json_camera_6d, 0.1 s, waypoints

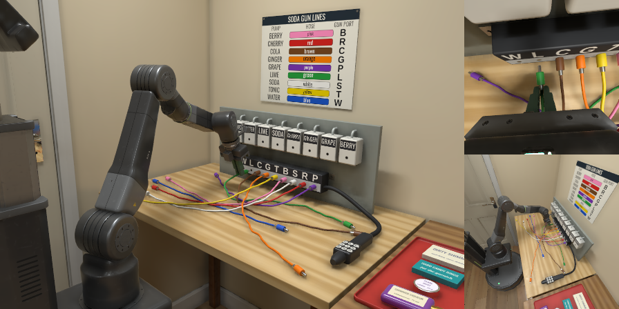R 31 68 1497, 25 84 49, 72 17 -67, 8. Base. Camera 501, 1 -97 -24
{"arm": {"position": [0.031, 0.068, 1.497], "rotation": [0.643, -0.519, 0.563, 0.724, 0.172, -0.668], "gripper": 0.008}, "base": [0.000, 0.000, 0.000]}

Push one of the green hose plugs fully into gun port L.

{"arm": {"position": [0.043, 0.065, 1.509], "rotation": [0.637, -0.521, 0.568, 0.730, 0.171, -0.662], "gripper": 0.000}, "base": [0.000, 0.000, 0.000]}
